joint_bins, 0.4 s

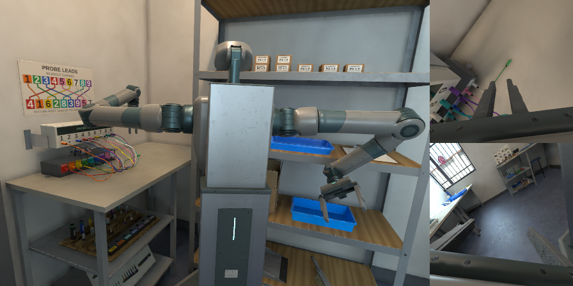R joints 69 111 -134 136 -84 93 -101, -118 -428 819, -89 31 -33, 45 66 -60, 128. L joints 78 71 -58 98 -102 101 -136, 598 553 987, 24 10 -97, 36 -93 0, 27. Torso joints 621. Base. Camera -889 128 1235, 98 -7 -20, -6 -100 4

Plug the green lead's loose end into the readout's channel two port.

128 128 128 128 128 128 128 255 112 106 122 83 125 102 53 54 128 128 128 128
